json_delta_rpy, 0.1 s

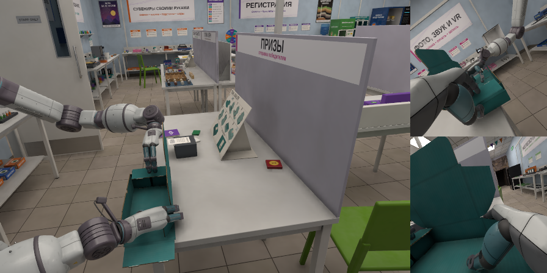R 737 -102 808, 23 78 -58, 97 -14 20, 79, tips 24 10 153, 30 109 155, 6 109 155. L 701 154 859, 0 -36 -93, 1 93 -36, 39, tips 23 -45 150, 30 -102 154, 6 -106 154. Base. Camera 792 -832 1400, 13 91 -39, 99 -16 -3

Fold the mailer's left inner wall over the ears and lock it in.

{"right": {"grip": 0.69}, "left": {"position": {"x": 0.0, "y": -0.1, "z": -0.9}, "grip": 0.18, "thumb": {"thumb_x": 0.0, "thumb_y": -2.0, "thumb_z": -0.1}}}
